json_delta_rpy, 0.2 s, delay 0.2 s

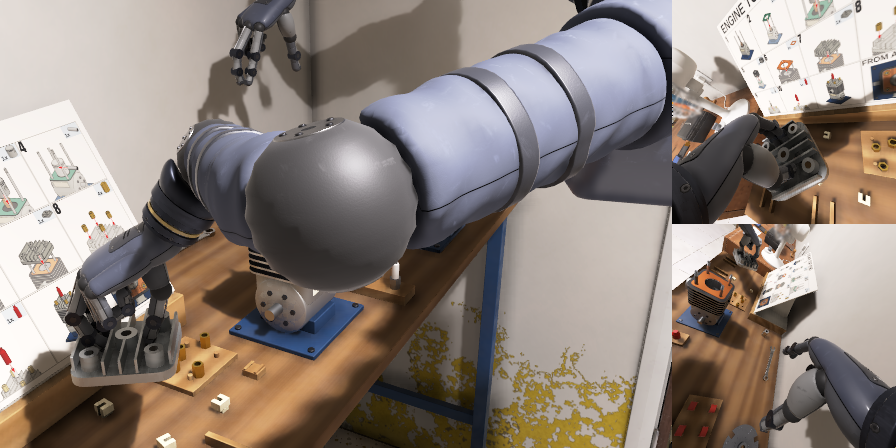R 601 -326 1092, 0 0 -100, 48 88 0, 96, tips 15 -12 123, 24 104 125, 7 106 125, -10 40 66, -21 39 59. L 557 264 952, 1 1 -100, -93 -37 -1, 29, tips 14 -28 124, 24 -72 125, 6 -72 125, -10 -43 56, -22 -42 51. Base. Camera 176 841 1380, 24 -88 -42, -97 -25 -1

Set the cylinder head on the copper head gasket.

{"left": {"position": {"x": -5.5, "y": -18.0, "z": 14.3}, "rotation": {"roll": -0.2, "pitch": -0.4, "yaw": -8.2}, "grip": 0.15}}
